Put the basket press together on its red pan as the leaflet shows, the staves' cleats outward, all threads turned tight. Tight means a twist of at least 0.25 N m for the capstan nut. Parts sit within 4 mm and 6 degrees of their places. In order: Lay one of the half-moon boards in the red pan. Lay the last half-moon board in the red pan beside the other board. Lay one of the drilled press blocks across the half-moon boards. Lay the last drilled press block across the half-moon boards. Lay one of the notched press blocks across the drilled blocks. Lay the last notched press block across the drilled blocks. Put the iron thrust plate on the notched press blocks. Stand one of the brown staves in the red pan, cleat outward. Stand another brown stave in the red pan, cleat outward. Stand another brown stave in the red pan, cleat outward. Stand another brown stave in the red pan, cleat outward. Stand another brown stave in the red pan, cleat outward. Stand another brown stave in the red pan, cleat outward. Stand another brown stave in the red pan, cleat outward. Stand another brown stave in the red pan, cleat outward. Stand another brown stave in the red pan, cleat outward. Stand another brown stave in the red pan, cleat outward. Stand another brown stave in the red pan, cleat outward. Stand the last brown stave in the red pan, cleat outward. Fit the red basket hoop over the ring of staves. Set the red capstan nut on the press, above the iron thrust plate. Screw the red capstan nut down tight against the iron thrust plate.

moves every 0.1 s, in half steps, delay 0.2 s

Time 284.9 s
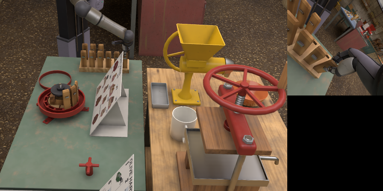C537 R486771714500600500496500600009t513527604i520548605m505550606r492534554e426689687

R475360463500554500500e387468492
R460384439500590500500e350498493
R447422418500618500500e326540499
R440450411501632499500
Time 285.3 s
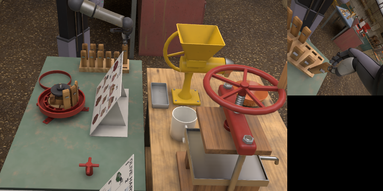C537 R484748711500600499514501599006t513529604i520547605m505549605r492534554e410682686

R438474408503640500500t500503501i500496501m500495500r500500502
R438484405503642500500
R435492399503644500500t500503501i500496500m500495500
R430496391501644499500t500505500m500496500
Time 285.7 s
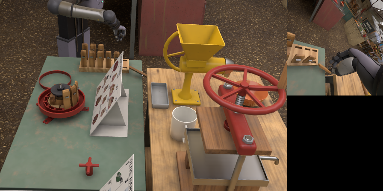C537 R475740697500600499570501571004t513530604i520546606m505548605r492534554e387692688

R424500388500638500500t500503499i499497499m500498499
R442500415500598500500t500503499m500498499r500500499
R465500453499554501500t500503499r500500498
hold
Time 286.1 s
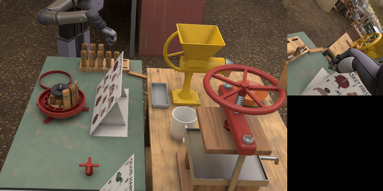C537 R462739678501600500600499490000t513534605i520542606m505543605r492534556e369715700

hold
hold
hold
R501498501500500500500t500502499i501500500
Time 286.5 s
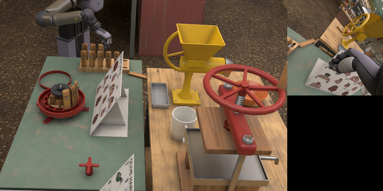C537 R459739674501600500597499476000t513534605i520542605m505542605r492534554e368716701

Rt500494501i502510502m499495495
Rt500480503i500527503m498489482
Rt499470502i494540500m499490469r500500501
Rt501466499i492537497m500498466
Rt500473496m501504476r500500502
